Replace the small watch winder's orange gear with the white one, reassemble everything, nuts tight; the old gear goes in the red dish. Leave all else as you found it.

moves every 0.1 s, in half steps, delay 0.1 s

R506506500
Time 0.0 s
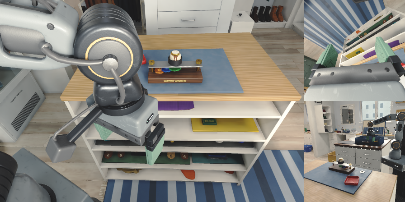C543 R488570302501600501414500552094e416504285

B500500497
B500500490
B500500480
B500500469
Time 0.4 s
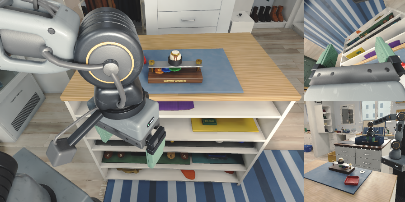C543 R488571300501600501415500553094e416504285

R506500500 B500500459
B500500450
B500500443
B500500436
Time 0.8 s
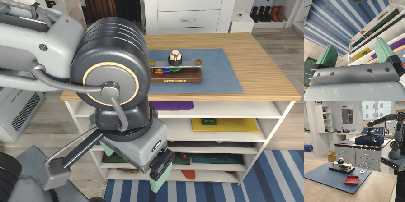C543 R491570290501600501423500564094e417504285

B500500430
R506500499 B500500425
B500500422
B500500419
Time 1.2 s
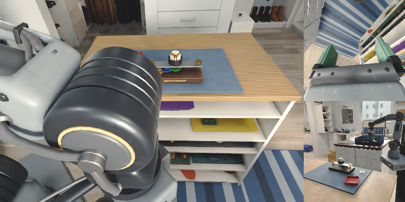C543 R493570274501600501438500578094e419504284

B500501417
B500501417
B500501419
B501500417
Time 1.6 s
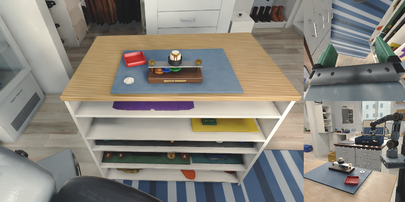C543 R493571251500600502458498591094e419504283

B502500420
B501500427
B500500437
B499500445
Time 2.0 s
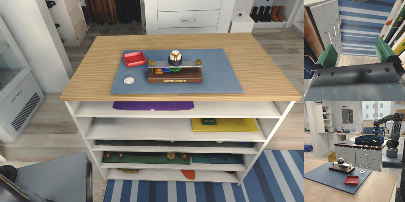C543 R485570239501600500479500598094e419505283

B499500454
B500500463
R502502502 B500500473
B500500482
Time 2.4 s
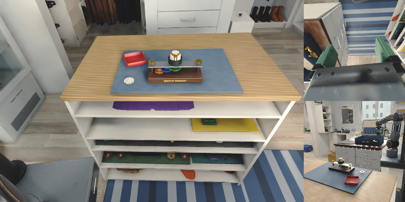C543 R480570230501600500492500600094e420504283

R504502500
B508500497
B523500496
B539500490
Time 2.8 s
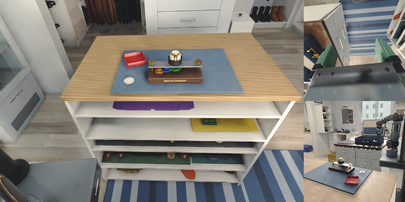C543 R480570229502600500494500600094e421504282

B548500486
B550499485
B546499486
B535500490
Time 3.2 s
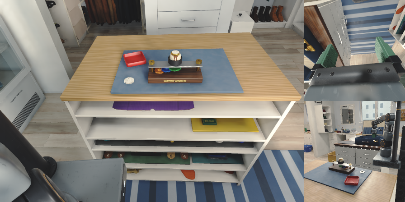C543 R499570227501600500498500600094e440504283

B519500497
B507500505
B501500510
B502500517
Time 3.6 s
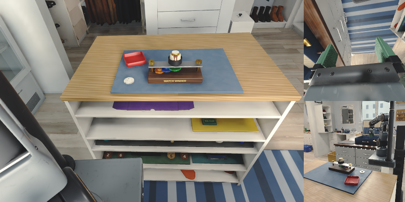C543 R507570225501600500499500600094e449505284

B505500524
R503504495 B506500530
B507500537
R521512477 B509500543
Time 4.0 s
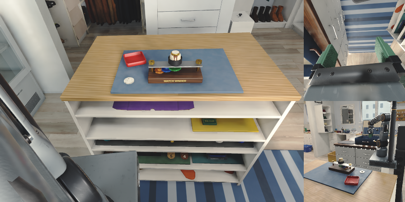C543 R509569235502600499491501600094e451505285

B512500547
B514500553
B515501560
B515501566
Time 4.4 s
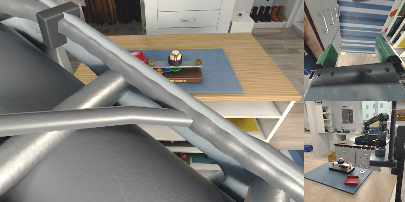C543 R524571241500600501477499597094e457504284

B515501571
B515501574
R493500507 B516501578
B518501581
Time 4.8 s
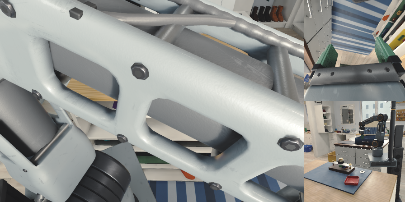C543 R535570261501600500457500590094e457505289

B519502583
B519502585
B519502585
B519502585
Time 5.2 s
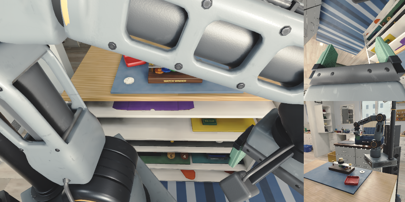C543 R543570285501600501436500577094e460505293

B519502585
B519502585
B519502583
B518502581
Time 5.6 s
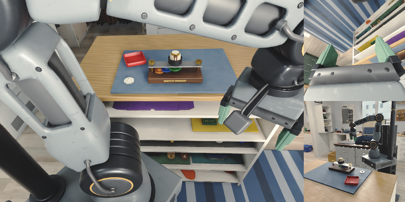C543 R545570311501600501418500558094e463505298

B517502578
R500502500 B517502575
B516502571
B515502566
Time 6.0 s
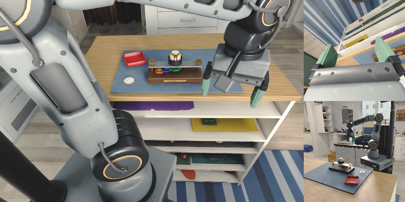C543 R542570335501600501407500537094e465505303

B514502562
B513501557
B511501551
B510501545
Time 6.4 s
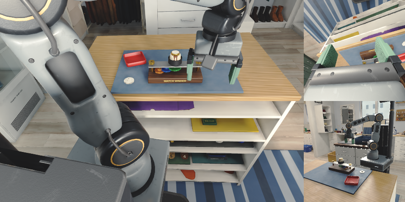C543 R535570352500600501402500520094e465505307

B509501540
B507501533
R502502499 B505501527
R501502498 B504501520
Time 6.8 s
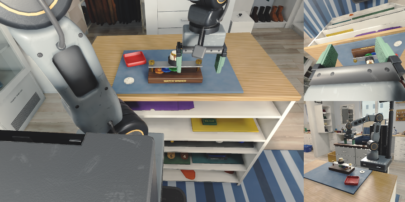C543 R530570362500600501400500509094e465505310

B503501513
hold
hold
hold
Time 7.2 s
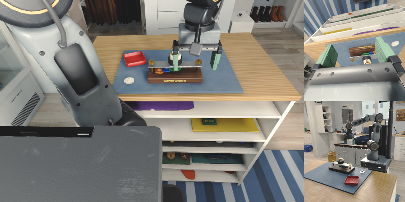C543 R528570365500600501400500506094e465505311

hold
R498506515 B500500500
R496508532
R493514560
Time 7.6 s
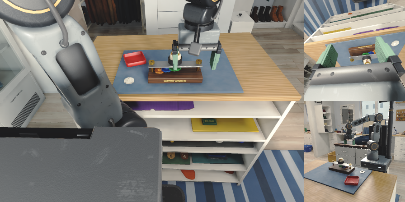C543 R528571366500600501400500506094e466505311

R490518583500500500496
R490520596
R489522600500500500494
R489522602
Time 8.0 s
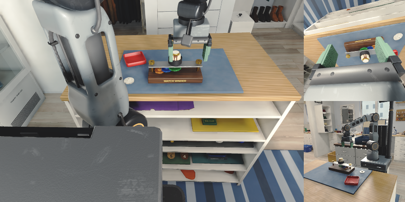C543 R526574384500600500400500506094e474504318

R487522602
R487522602
R489522602500500500496
R491522600
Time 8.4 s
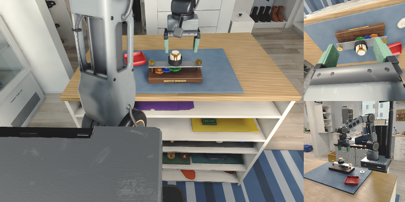C543 R523578405500600500400500506084e483505333

R491524591
R492524564
R495524536
R500516515
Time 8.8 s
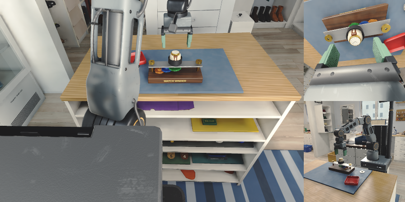C543 R521582422500600499400500506084e489509347

hold
hold
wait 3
R500504500
hold
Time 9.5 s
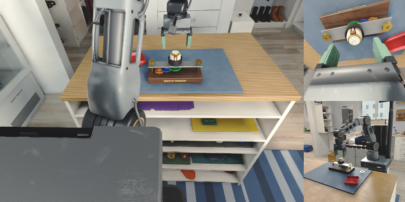C543 R521583423500600500400500506084e489510349

hold
hold
R499512498500498500495
R499524498500498500488
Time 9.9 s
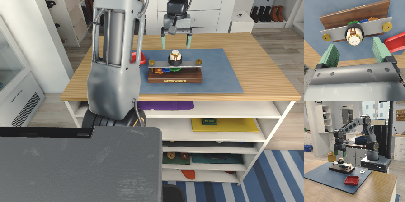C543 R521584423500600500400500506084e489510349

R500540500
R500552500502500501500
R500558500
R499556498
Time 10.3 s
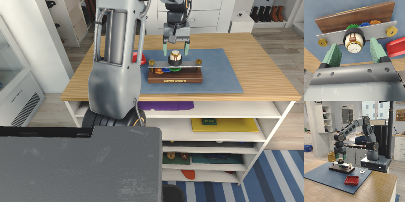C543 R521593423499600501400499505072e490511351

R500544500
R500530500500500500475
R500516500
hold
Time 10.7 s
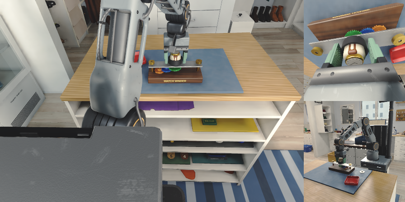C543 R521601423499600501400499505059e491513354

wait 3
R500498500
R500494500
R500488500
R500484500
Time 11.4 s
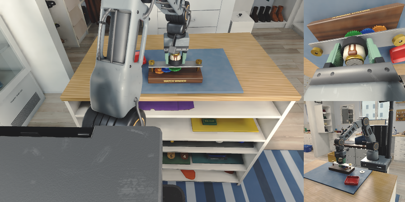C543 R521601423499600501400499505057e492513354

R500480500
R500484500
R500498500
hold
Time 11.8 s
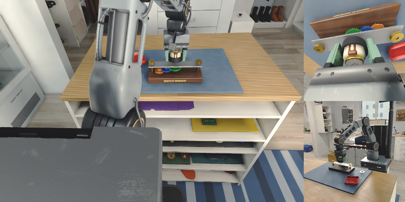C543 R521597423499600501400499505057e491512353

hold
hold
R502500501500502500500
R512492507500514500500
R525486516500532500500
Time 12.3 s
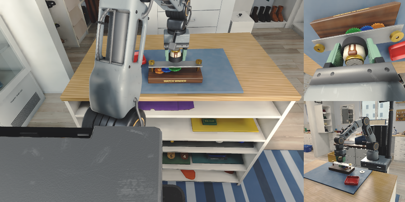C543 R522597423499600501400499507057e491512353

R549492531500560500500
R571502542500586500500
R585512550500602500500
R590514553499608498500
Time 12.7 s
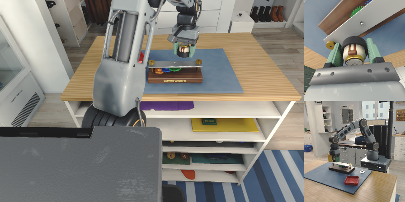C543 R534596430499600501416499554057e496516358

R593516555499608498500
R588524552500606500500
R573548543502590499500
R556570533501568498500
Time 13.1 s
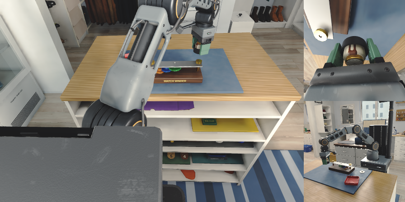C543 R552600441499600500478500598057e508530370

R532576521501540498500
R515570509500518500500
R502550501
R500532500
